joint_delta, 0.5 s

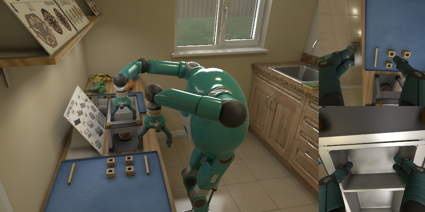R joints 106 32 -77 79 -80 89 -111, 489 7 151, -1 1 -100, 100 0 -1, 95, tips 0 -54 146, 12 58 146, -12 58 146. L joints 99 99 -75 122 -71 90 46, 359 342 204, 1 1 -100, 100 1 1, 100, tips 0 59 145, 12 -58 147, -12 -58 147. Torso joints 475. Base. Camera 456 1148 775, -13 -89 -43, -99 15 -1

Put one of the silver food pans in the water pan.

R527503516484521530492470t500516500i500484501m500484501 L500500500500500500500501t500500500i500500500m500500500 B500500500
